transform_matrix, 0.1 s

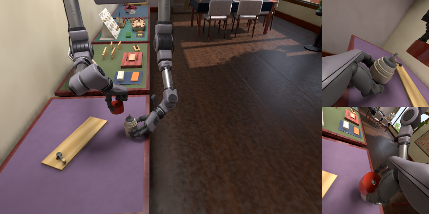R 353 -86 174, 0 0 -100, -66 75 0, 37, tips 14 10 124, 23 80 125, 5 45 63, -12 43 56, -28 40 51. L 374 -33 40, -16 -91 -38, -98 18 0, 54, tips 15 -14 124, 24 -83 125, 5 -83 125, -12 -43 56, -28 -40 51. Base. Camera 1152 -79 706, -79 20 -58, 24 97 -1
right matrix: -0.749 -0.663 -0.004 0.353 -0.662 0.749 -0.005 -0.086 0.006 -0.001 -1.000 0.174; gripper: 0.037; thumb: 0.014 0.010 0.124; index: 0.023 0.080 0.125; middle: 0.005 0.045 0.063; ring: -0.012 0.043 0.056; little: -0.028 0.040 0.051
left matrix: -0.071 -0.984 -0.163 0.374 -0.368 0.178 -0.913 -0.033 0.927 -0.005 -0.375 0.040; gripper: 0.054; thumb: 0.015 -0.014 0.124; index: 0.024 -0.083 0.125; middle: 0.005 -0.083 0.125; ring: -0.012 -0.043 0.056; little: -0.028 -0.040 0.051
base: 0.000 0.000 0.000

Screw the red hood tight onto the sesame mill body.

right matrix: -0.725 -0.688 -0.002 0.370 -0.688 0.725 0.003 -0.046 -0.001 0.004 -1.000 0.176; gripper: 0.022; thumb: 0.020 0.046 0.116; index: 0.020 0.045 0.115; middle: 0.005 0.045 0.062
left matrix: -0.070 -0.984 -0.164 0.374 -0.368 0.178 -0.913 -0.033 0.927 -0.004 -0.374 0.040; gripper: 0.040; thumb: 0.021 -0.060 0.108; index: 0.022 -0.058 0.121; middle: 0.005 -0.059 0.119; little: -0.027 -0.039 0.051
